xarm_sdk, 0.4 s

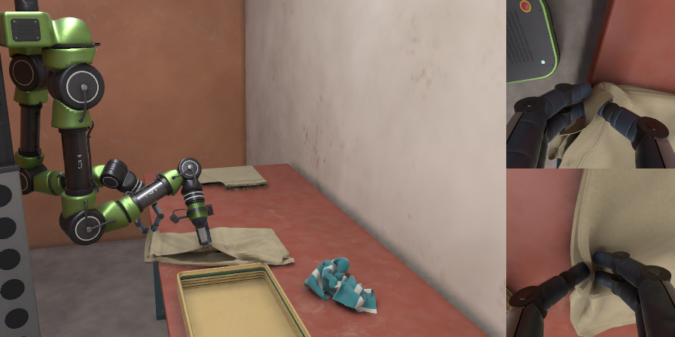R 416 -279 862, 21 -1 -98, 41 91 8, 2, tips 0 -9 143, 12 11 145, -12 9 145. L 345 -23 844, 15 -11 -98, 97 -19 17, 0, tips 0 5 142, 12 -8 145, -12 -8 145. Base. Camera -295 -1588 1539, 54 80 -28, 83 -56 0
right.set_servo_cartesian([415.9, -279.0, 862.0, 175.1, 11.4, 154.8])
right.set_gripper_position(12)
right.move_thumb(0.0, -8.9, 142.6)
right.move_index(11.5, 10.7, 145.0)
right.move_middle(-11.5, 9.5, 144.7)
left.set_servo_cartesian([344.6, -23.4, 843.6, 170.3, 4.5, 78.0])
left.set_gripper_position(0)
left.move_thumb(0.0, 5.5, 141.8)
left.move_index(11.5, -7.6, 144.8)
left.move_middle(-11.5, -8.2, 144.9)
base.move(0.0, 0.0, 0.0)

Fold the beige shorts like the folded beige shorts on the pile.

right.set_servo_cartesian([417.9, -280.0, 894.9, 174.8, 16.8, 154.8])
right.set_gripper_position(0)
right.move_thumb(0.0, 6.9, 134.6)
right.move_index(11.5, -3.0, 139.0)
right.move_middle(-11.5, -3.5, 138.8)
left.set_servo_cartesian([344.5, -23.3, 843.7, 170.3, 4.5, 78.0])
left.set_gripper_position(1)
left.move_thumb(0.0, -8.6, 134.3)
left.move_index(11.5, 5.2, 138.8)
left.move_middle(-11.5, 5.4, 138.7)
base.move(0.0, 0.1, 0.0)
